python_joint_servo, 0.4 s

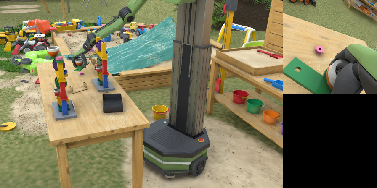R joints 21 27 36 -35 49, 493 -508 69, -1 3 -100, 60 -80 -3, 51, tips 16 11 124, 21 77 125, 4 77 125, -12 76 121. Torso joints 866. Base. Camera 1552 1247 776, -62 -66 -42, -73 68 1
arm.servo_j([0.373, 0.478, 0.632, -0.603, 0.851])
arm.gripper.move(0.051)
arm.move_thumb(0.016, 0.011, 0.124)
arm.move_index(0.021, 0.077, 0.125)
arm.move_middle(0.004, 0.077, 0.125)
arm.move_ring(-0.012, 0.076, 0.121)
torso.move(0.866)
base.move(0.000, 0.000, 0.000)

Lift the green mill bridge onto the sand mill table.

arm.servo_j([0.354, 0.484, 0.682, -0.636, 0.860])
arm.gripper.move(0.036)
arm.move_thumb(0.017, 0.035, 0.121)
arm.move_index(0.020, 0.065, 0.123)
arm.move_middle(0.004, 0.071, 0.124)
arm.move_ring(-0.013, 0.074, 0.121)
torso.move(0.822)
